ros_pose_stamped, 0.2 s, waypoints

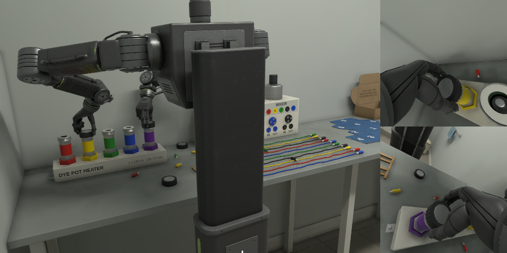R 484 59 179, 0 0 -100, -81 58 0, 63, tips 13 2 104, 20 77 105, 6 77 105, -8 34 55, -18 33 50. L 496 323 178, 0 0 -100, -73 -69 0, 63, tips 13 -2 105, 20 -77 105, 5 -77 105, -8 -34 55, -18 -33 50. Base. Camera -825 452 528, 88 -40 -27, -43 -90 -4
right_pose: {position: {x: 0.4843, y: 0.0586, z: 0.1795}, orientation: {x: -0.456, y: 0.890, z: 0.000, w: 0.002}}
right_gripper: {position: 0.0627}
right_thumb: {thumb_x: 0.0131, thumb_y: 0.0017, thumb_z: 0.1045}
right_index: {index_x: 0.0201, index_y: 0.0770, index_z: 0.1051}
right_middle: {middle_x: 0.0056, middle_y: 0.0771, middle_z: 0.1055}
right_ring: {ring_x: -0.0079, ring_y: 0.0340, ring_z: 0.0552}
right_little: {little_x: -0.0177, little_y: 0.0327, little_z: 0.0499}
left_pose: {position: {x: 0.4961, y: 0.3231, z: 0.1778}, orientation: {x: 0.918, y: -0.396, z: -0.002, w: 0.001}}
left_gripper: {position: 0.0625}
left_thumb: {thumb_x: 0.0128, thumb_y: -0.0019, thumb_z: 0.1046}
left_index: {index_x: 0.0201, index_y: -0.0771, index_z: 0.1052}
left_middle: {middle_x: 0.0049, middle_y: -0.0769, middle_z: 0.1049}
left_ring: {ring_x: -0.0085, ring_y: -0.0339, ring_z: 0.0555}
left_little: {little_x: -0.0177, little_y: -0.0332, little_z: 0.0497}
base: {forward: 0.0000, left: 0.0000, turn_left: 0.000}

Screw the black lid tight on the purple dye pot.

right_pose: {position: {x: 0.4843, y: 0.0586, z: 0.1795}, orientation: {x: -0.445, y: 0.896, z: -0.001, w: 0.001}}
right_gripper: {position: 0.0573}
right_thumb: {thumb_x: 0.0131, thumb_y: 0.0067, thumb_z: 0.1045}
right_index: {index_x: 0.0201, index_y: 0.0720, index_z: 0.1051}
right_middle: {middle_x: 0.0056, middle_y: 0.0731, middle_z: 0.1055}
right_ring: {ring_x: -0.0079, ring_y: 0.0342, ring_z: 0.0552}
right_little: {little_x: -0.0176, little_y: 0.0327, little_z: 0.0497}
left_pose: {position: {x: 0.4966, y: 0.3225, z: 0.1778}, orientation: {x: 0.913, y: -0.408, z: -0.002, w: -0.003}}
left_gripper: {position: 0.0573}
left_thumb: {thumb_x: 0.0128, thumb_y: -0.0059, thumb_z: 0.1046}
left_index: {index_x: 0.0201, index_y: -0.0721, index_z: 0.1052}
left_middle: {middle_x: 0.0049, middle_y: -0.0719, middle_z: 0.1049}
left_ring: {ring_x: -0.0085, ring_y: -0.0339, ring_z: 0.0548}
left_little: {little_x: -0.0183, little_y: -0.0329, little_z: 0.0499}
